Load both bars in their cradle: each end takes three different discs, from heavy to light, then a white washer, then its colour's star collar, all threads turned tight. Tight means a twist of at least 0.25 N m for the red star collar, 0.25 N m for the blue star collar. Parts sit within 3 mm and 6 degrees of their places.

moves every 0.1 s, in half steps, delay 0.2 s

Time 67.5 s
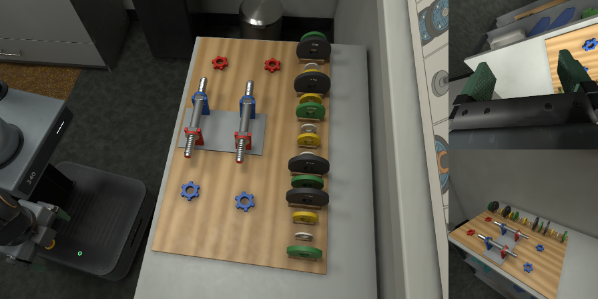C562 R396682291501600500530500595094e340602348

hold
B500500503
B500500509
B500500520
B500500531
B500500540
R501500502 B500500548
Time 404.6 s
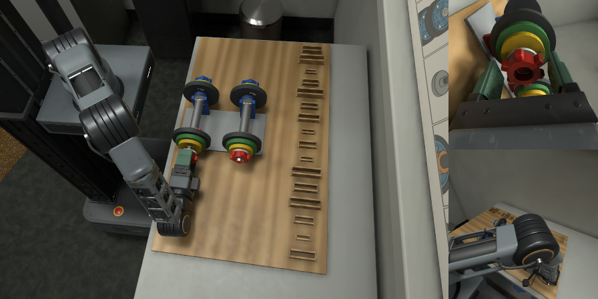C562 R457733362515500599500400500067e429657345

R500500500500500500460
R500500500500500500460
hold
R500500500500500500460
R500500500500500500460
R500500500500500500490
R500500500500500500490
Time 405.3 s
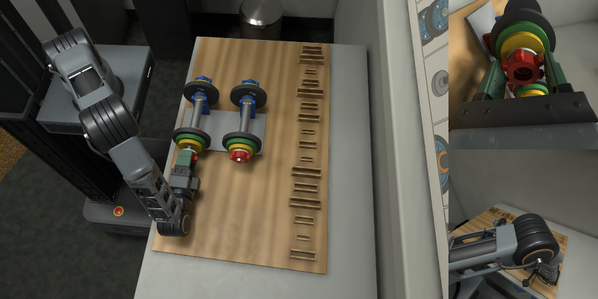C562 R457733362515500599500400500057e429657345

R500500500502500520490
R500500500509500561500
R499500502513500594500
R499500502514500605500
R499500502514500607500
R499500502516500607500
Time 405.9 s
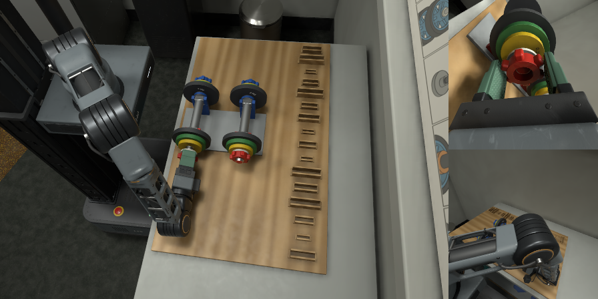C562 R457733362515500599527404496057e429657345

R499500502516500607500
R499500502516498607500
R499500502516498607500
R499500502516498607500
R499500502515498609500
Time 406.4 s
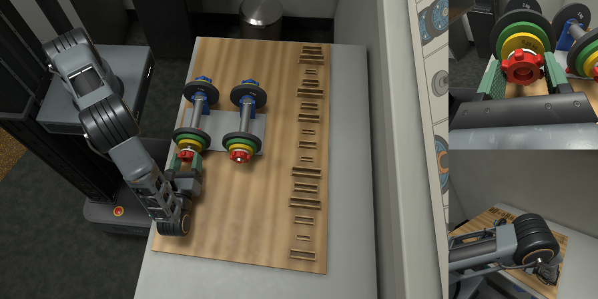C562 R457733362515500599594469485057e429657345

R499500502515498609500
R499500502516498607500
R499500502515498609500
R499500502516498607500
R499500502516498607500
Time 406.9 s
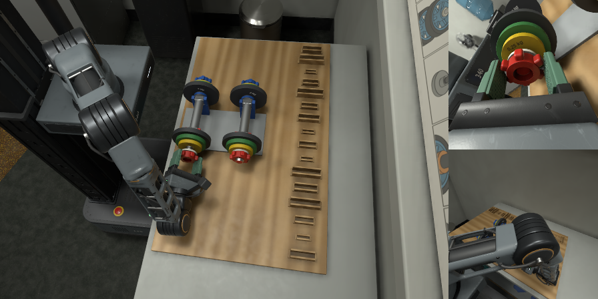C562 R457733363516500599578562488057e429657345

R500500500513498588500
R500500500508500548500
hold
hold
hold
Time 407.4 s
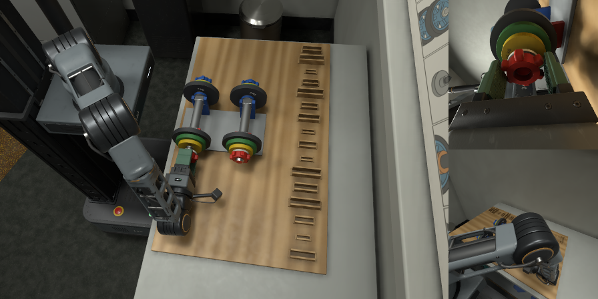C562 R457733363515501599501600499057e429657345

R500500500501500498510
hold
hold
hold
hold
hold
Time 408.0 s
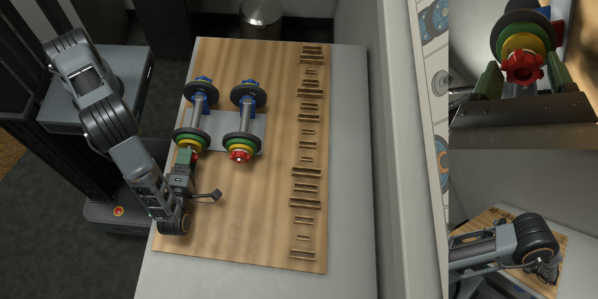C562 R457733363515500599501600500067e429657345

R500500500498500480500
R500500500491500441500
R500500500486500408500
R500500500486500395500
R500500500486500393500
R500500500485500391500
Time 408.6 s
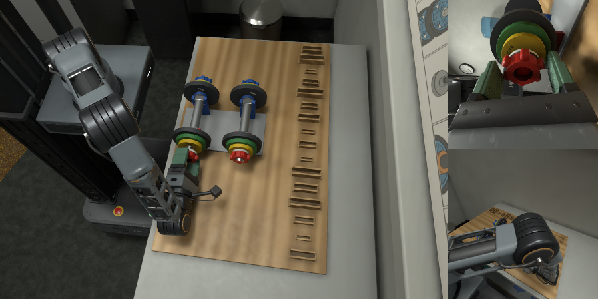C562 R457733363515501599537593494067e429657345

R500500500485500391500
R500500500484500393500
R500500500484500393500
R500500500484500393500
R500500500485500391500
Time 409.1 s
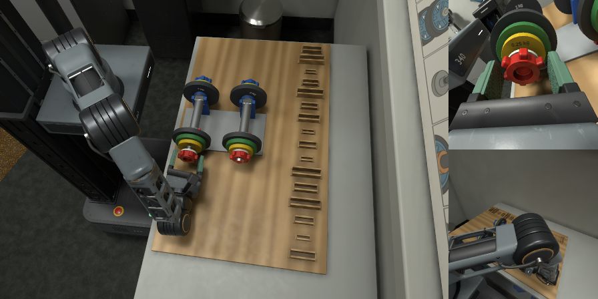C562 R457733363515500599597521485067e429657345

R500500500485500391500
R500500500484500393500
R500500500484500393500
R500500500484500393500
R500500500485500391500
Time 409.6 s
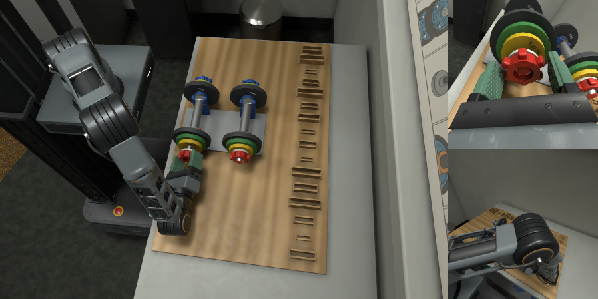C562 R457733363515500599577437488067e429657345

R500500500489500413500
R500500500494500452500
hold
hold
R500500500499500502460
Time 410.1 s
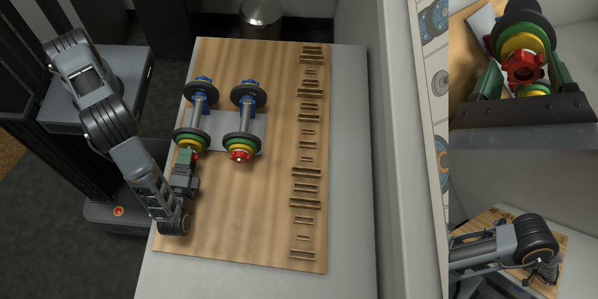C562 R457733363515500599500400500067e429657345

R500500500500500500460
R499500502500500500460
hold
R500500500500500500460
R500500500500500500460
R500500500500500500490
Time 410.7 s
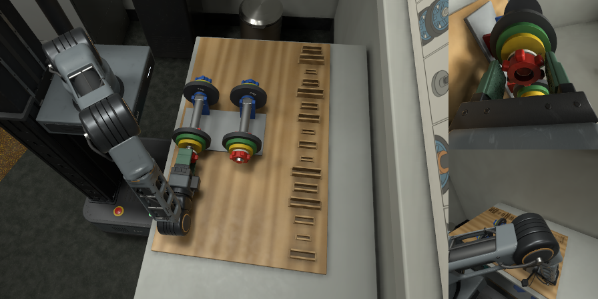C562 R457733363515500599499400500057e429657345

R500500500500500500490
R500500500502500520490
R500500500509500561500
R500500500513500594500
R502500501514500605500
R500502500516500607500
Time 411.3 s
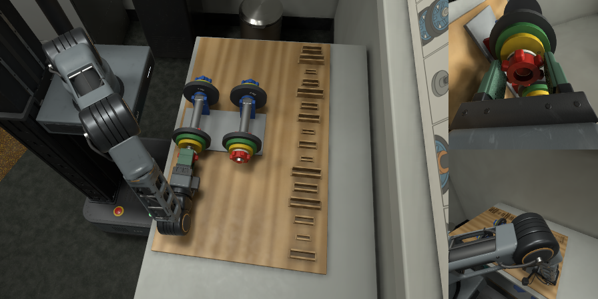C562 R457733363515500599518402497057e429657345

R500502500516500607500
R500502500516500607500
R500502500515500609500
R500502500515500609500
R500502500516500607500
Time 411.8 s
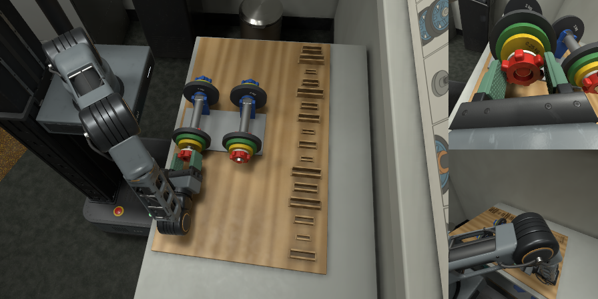C562 R457733363515500599586451487057e429656345

R500502500516500607500
R500502500516500607500
R500502500516500607500
R500502500516500607500
R500502500516500607500
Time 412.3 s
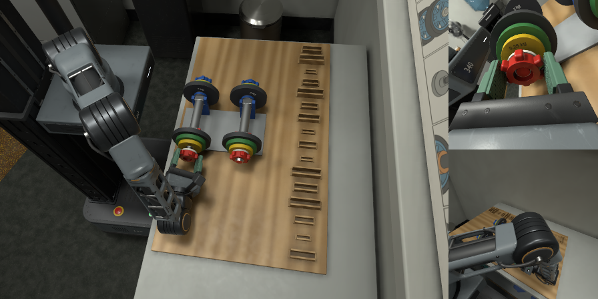C562 R457733363515500599583554487057e430656345

R500502500516500607500
R500502500513500589510
R500500500508500548500
hold
hold
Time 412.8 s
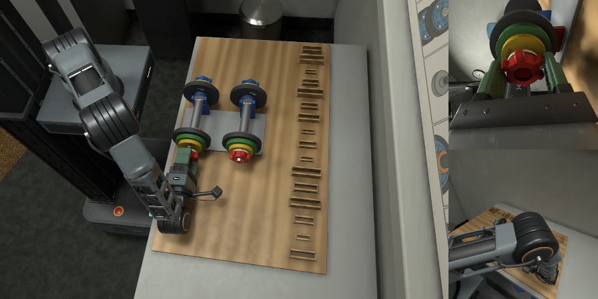C562 R457733364515501599507600498057e430656346

hold
hold
hold
hold
hold
hold
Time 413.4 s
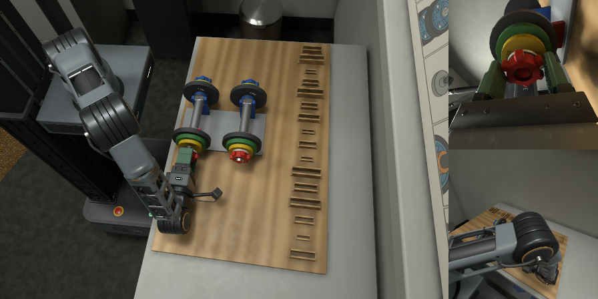C562 R457733364515500599500600500062e430656346

R500500500498500480500
R500500500491500441500
R500500500486500408500
R500500500484500393500
R500500500485500391500
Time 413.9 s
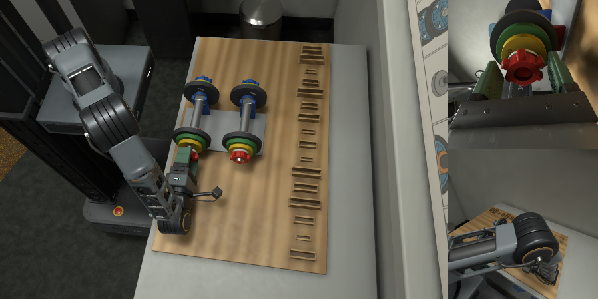C562 R457733364515500599518598497067e430656346

R500500500485500391500
R500500500485500391500
R500500500484500393500
R500500500484500393500
R500500500485500391500
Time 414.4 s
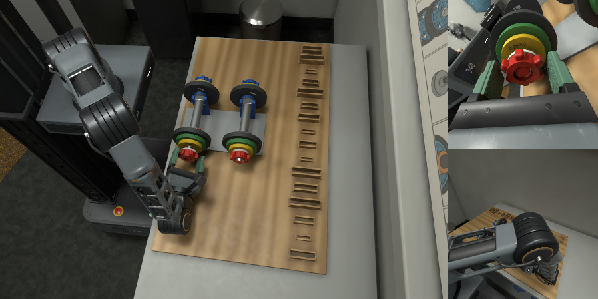C562 R457733364515500599591539486067e430656346

R500500500486500393500
R500500500484500393500
R500500500485500391500
R500500500484500393500
R500500500484500393500
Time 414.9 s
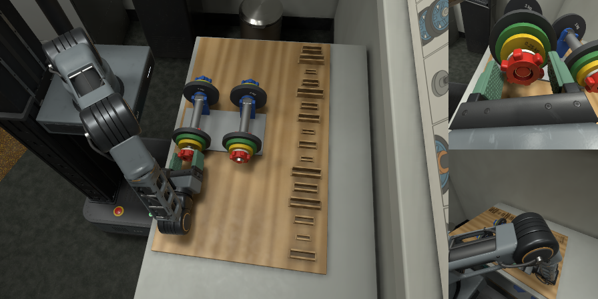C562 R457733364515500599583445487067e430657346

R500500500484500393500
R500500500487500411500
R500500500494500452500
hold
hold
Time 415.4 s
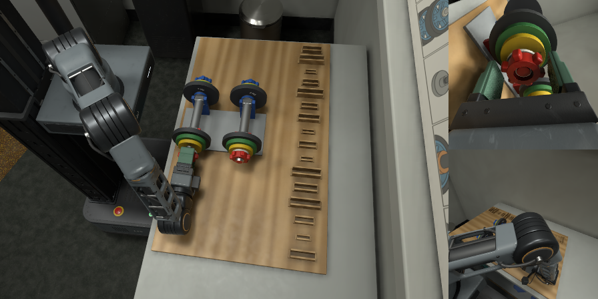C562 R457733364515500599512401498067e430657346

R500500500500500500460
R500500500500500500460
R500500500500500500460
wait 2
R500500500500500500460
R500500500500500500490
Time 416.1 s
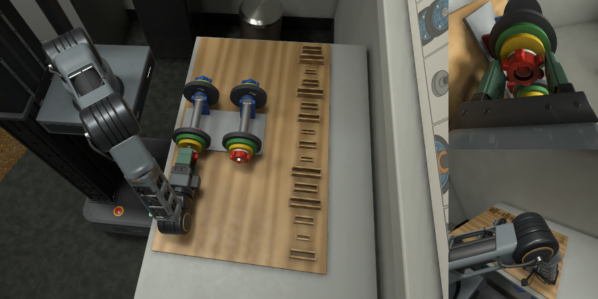C562 R457733364515500599499400500057e430657345

R500500500500500500490
R499500502502500520490
R499500502509500561500
R499500502513500594500
R499500502514500605500
R499500502516500607500
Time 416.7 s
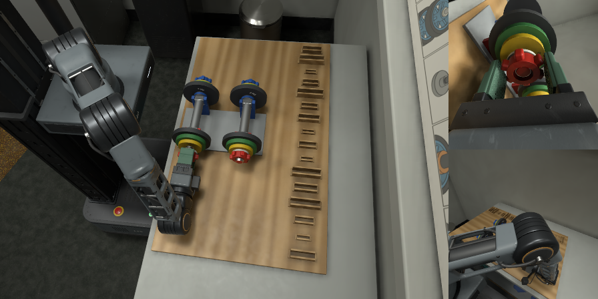C562 R457733364515500599518402497057e430656346

R499500502515500609500
R499500502515500609500
R499500502516498607500
R499500502516498607500
R499500502516498607500
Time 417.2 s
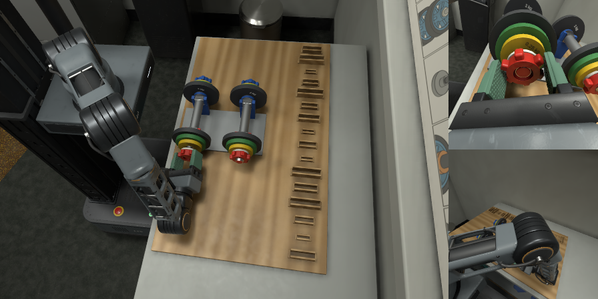C562 R457733364515500599586451487057e430656346

R499500502516498607500
R499500502515498609500
R499500502515498609500
R499500502516498607500
R499500502516498607500
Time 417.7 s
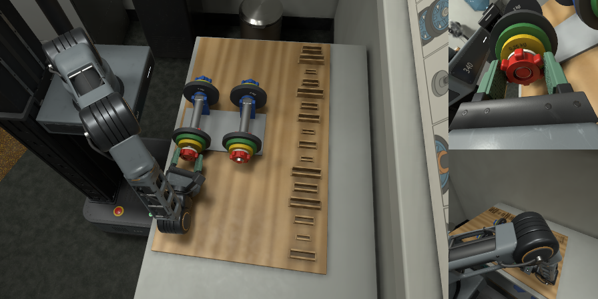C562 R457733364516500599583554487057e430656346

R501500502516498607500
R501500502513498588500
R500500500508500548500
hold
hold
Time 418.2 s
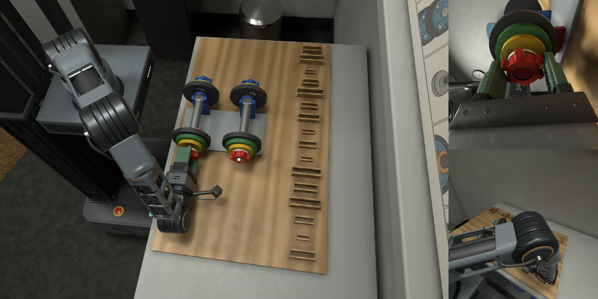C562 R457733364515501599507600498057e430656346

R500500500501500498510
hold
hold
hold
hold
hold
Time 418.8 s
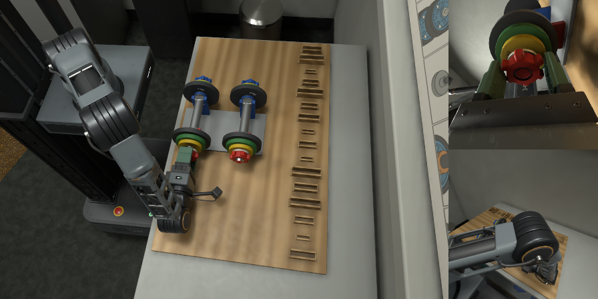C562 R457733364515501599501600499063e430656346

R500500500499500496500
R500500500495500463500
R500500500490500422500
R500500500485500397500
R500500500484500393500
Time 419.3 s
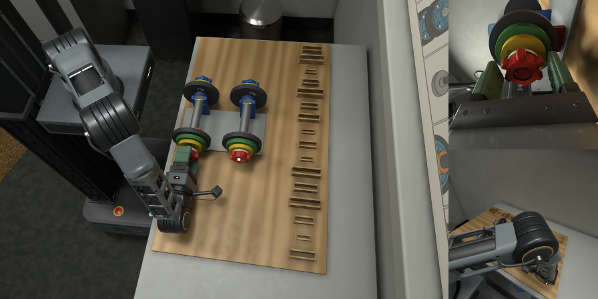C562 R457733364515500599519598497067e430656346

R500500500485500391500
R500500500485500391500
R502500501484500393500
R500500500484500393500
R500500500484500393500
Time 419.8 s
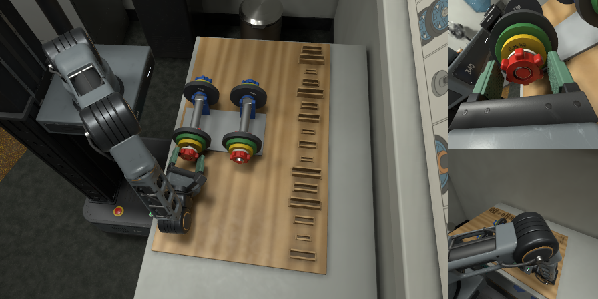C562 R457733364515500599591539486067e430656346

R500500500484500393500
R500500500485500391500
R500500500485500391500
R500500500484500393500
R500500500484500393500
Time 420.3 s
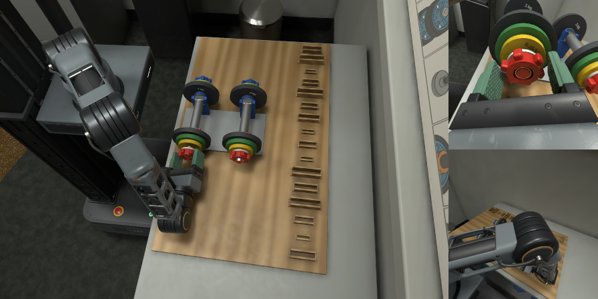C562 R457733364515500599583445487067e430656346

R500500500484500393500
R500500500485500397500
R500500500491500433500
R500500500496500472500
hold
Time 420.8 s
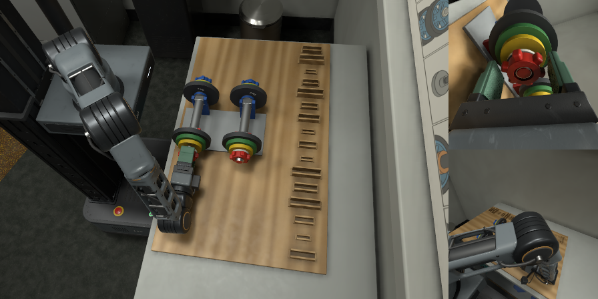C562 R457733364515500599505400500067e430656346

R500498500500500500460
R500500500499500502460
R500500500500500500460
hold
hold
R500500500500500500460
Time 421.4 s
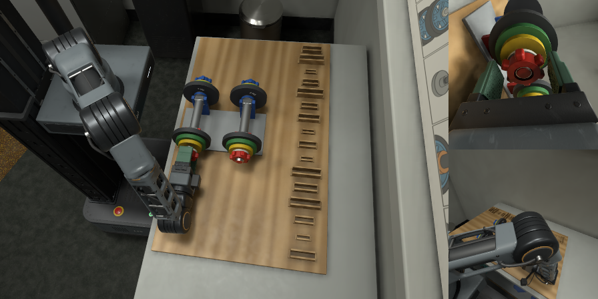C562 R457733364515500599499400501067e430656346

R500500500499500502490
R500500500499500502490
R500500500501500504490
R499500502505500539500
R499500502512500579500
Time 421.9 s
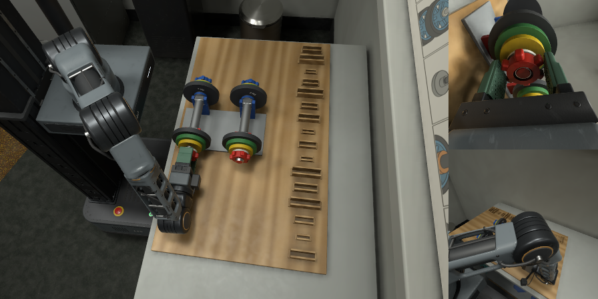C562 R457733364515500599500400500057e430656346

R499500502515500603500
R499500502515500609500
R499500502516498607500
R499500502516498607500
R499500502516500607500
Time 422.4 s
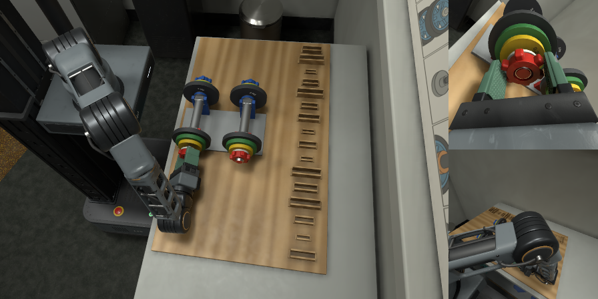C562 R457733364515500599561421491057e430656346

R499500502515500609500
R499500502516498607500
R499500502516500607500
R499500502515500609500
R499500502515498609500
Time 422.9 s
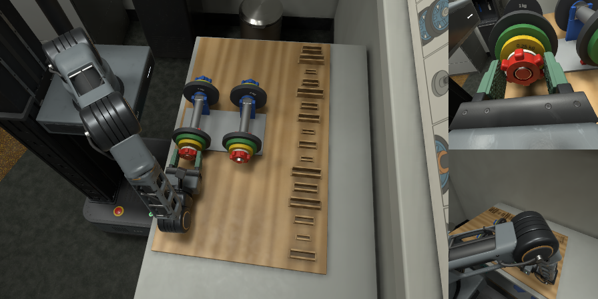C562 R457733365515500599599497485057e430656346

R499500502516500607500
R499500502516500607500
R499500502516500607500
R499500502517500603510
R499500502511500568500
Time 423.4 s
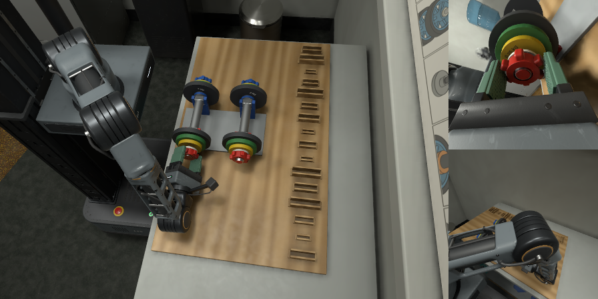C562 R457733365515500599549587492057e430656346

R500500500504500528500
hold
hold
hold
R500500500500500494500
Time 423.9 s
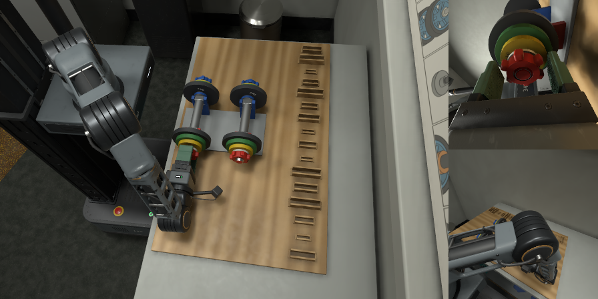C562 R457733365515501599500600499067e430656346

R500500500495500461500
R500500500488500421500
R500500500485500397500
R500500500484500393500
R500500500485500391500
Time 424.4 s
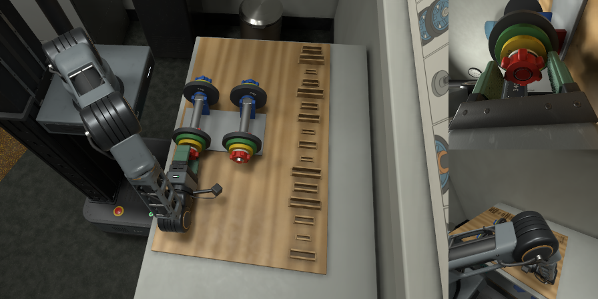C562 R457733365515500599519598497067e430656346

R500500500485500391500
R500500500484500393500
R500500500484500393500
R500500500485500391500
R500500500485500391500
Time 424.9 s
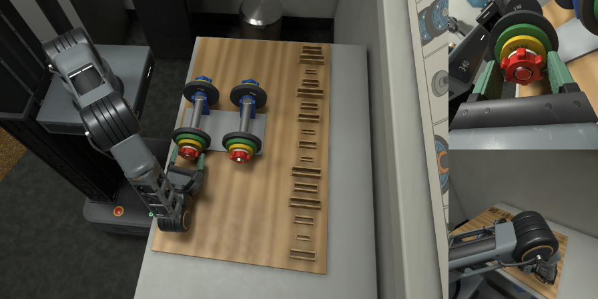C562 R457733365515500599591539486067e430656346

R502500501484500393500
R500500500484500393500
R500500500484500393500
R500500500486500393500
R499500502484500393500
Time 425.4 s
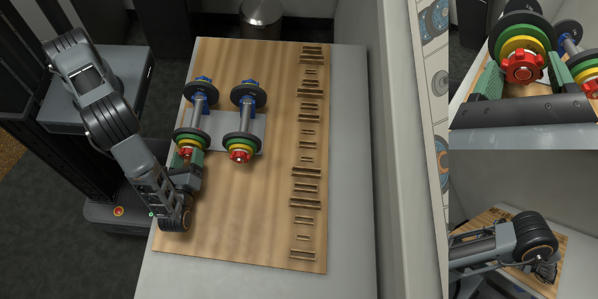C562 R457733365515500599577437488067e430656346

R499500502485500397500
R500498500489500432500
R501500498496500472500
hold
R500500500500500500460
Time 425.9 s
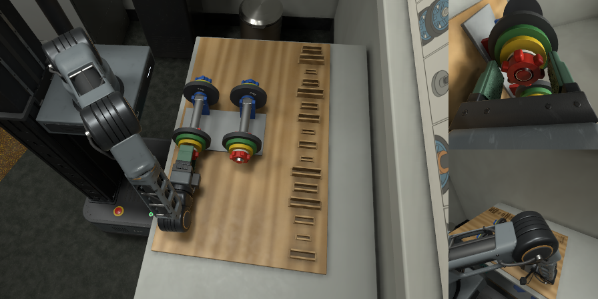C562 R457733365515500599502400500067e430656346

R500500500499500502460
R499500502499500502460
hold
R500500500500500500460
R500500500500500500490
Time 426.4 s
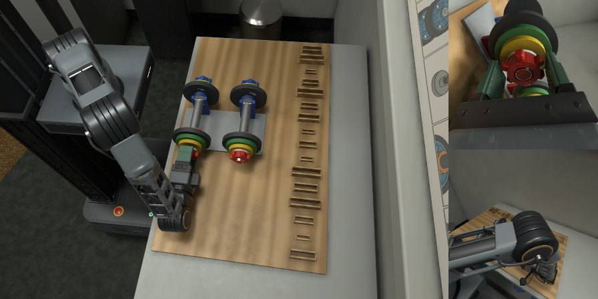C562 R457733365515500599499400500061e430656346

R500500500501500504490
R500500500507500540490
R500500500512500579500
R500500500516500601500
R500500500516500607500
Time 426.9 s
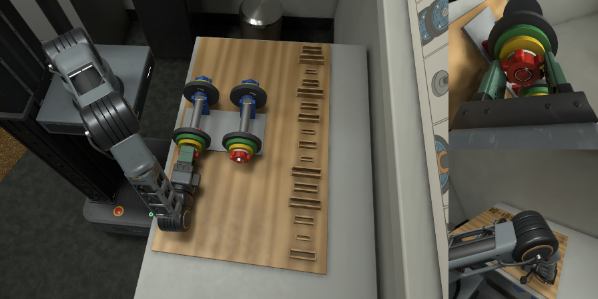C562 R457733365515500599518402497057e430656346

R500500500515500609500
R500502500515500609500
R500502500516500607500
R500502500516500607500
R500502500516500607500
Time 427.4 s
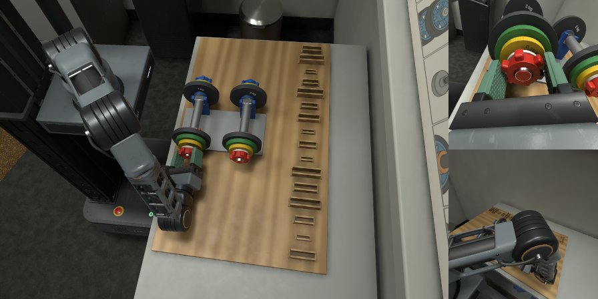C562 R457733365515500599591460486057e430656346

R500502500516500607500
R500502500516500607500
R500502500516500607500
R500502500515500609500
R500502500516500607500
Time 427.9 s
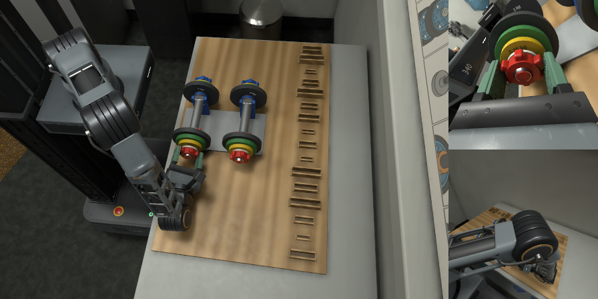C562 R457733366515500599583554487057e430656346

R500500500516500607500
R500500500515500603500
R500500500510500570500
hold
hold
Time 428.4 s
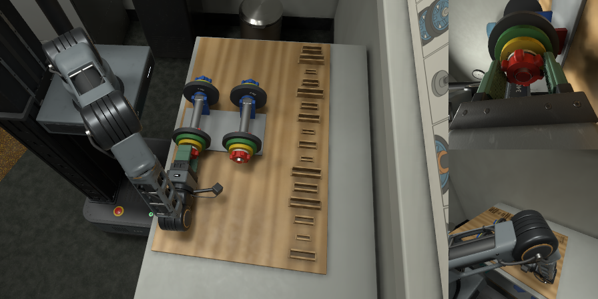C562 R458733366515500599506600499057e430656346

hold
R500500500500500500510
hold
hold
hold
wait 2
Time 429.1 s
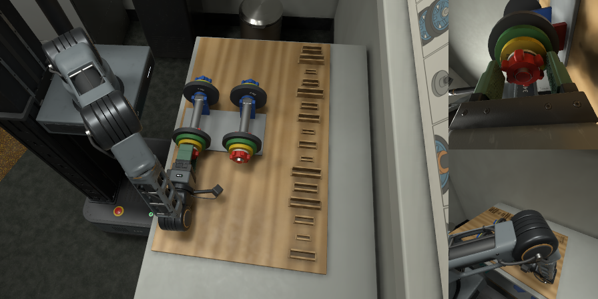C562 R458733366515500599500600500067e430656346

R500500500498500480500
R500500500493500439500
R500500500487500406500
R500500500484500393500
R500500500484500393500
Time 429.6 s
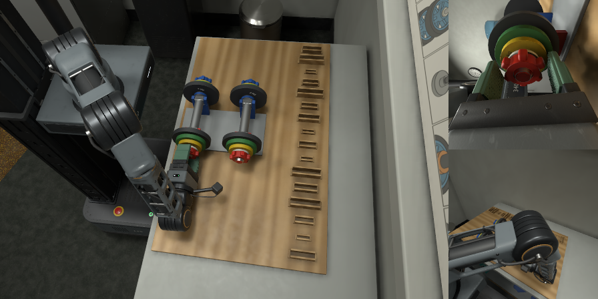C562 R457733366515500599528596496067e431656346

R500500500484500393500
R500500500484500393500
R500500500485500391500
R500500500485500391500
R500500500485500391500
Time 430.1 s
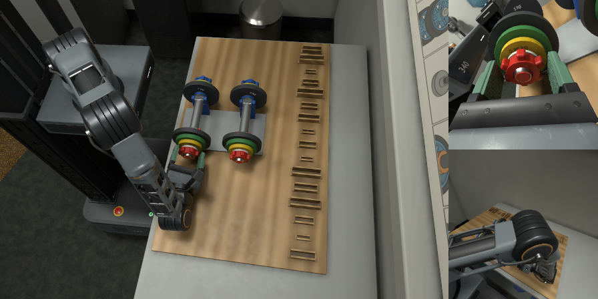C562 R458733366515501599591540486067e430656346

R500500500484500393500
R500500500486500393500
R500500500485500391500
R500500500485500391500
R500500500484500393500
